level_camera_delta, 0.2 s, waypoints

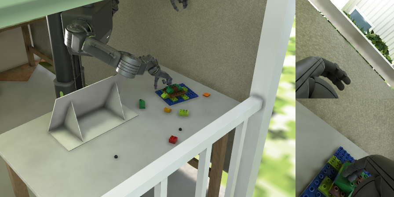R 79 1016 1695, 1 100 1, 87 -2 49, 68, tips 13 -1 104, 20 80 105, 5 80 103, -8 34 55, -18 33 50. L 188 662 1964, 43 87 -25, -74 50 44, 37, tips 12 -15 104, 20 -65 105, 5 -64 105, -8 -34 55, -18 -32 50. Base. Camera 1077, 0 55 84, 100 0 0

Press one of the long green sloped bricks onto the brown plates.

R498514498499500502501t500500500i500500500m500500504r500500500l500500500 L501501500500500500501t500500500i500500500m501500500r500500500l500500500 B500500500
